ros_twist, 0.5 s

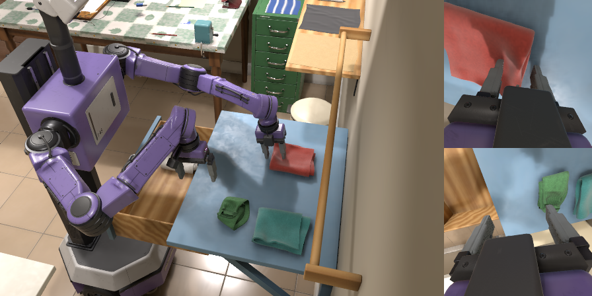R 493 -152 911, 14 0 -99, 99 -2 14, 94. L 696 97 800, 22 0 -98, -98 1 -22, 50. Base. Camera 808 -971 1865, -20 69 -70, 97 25 -3

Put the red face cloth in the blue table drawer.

right_twist: {linear: {x: 0.000, y: 0.000, z: 0.000}, angular: {x: 0.00, y: 0.00, z: 0.00}}
right_gripper: {position: 0.094}
left_twist: {linear: {x: 0.013, y: 0.000, z: 0.000}, angular: {x: 0.00, y: -0.14, z: 0.00}}
left_gripper: {position: 0.030}
cmd_vel: {linear: {x: 0.000, y: 0.000}, angular: {z: 0.000}}
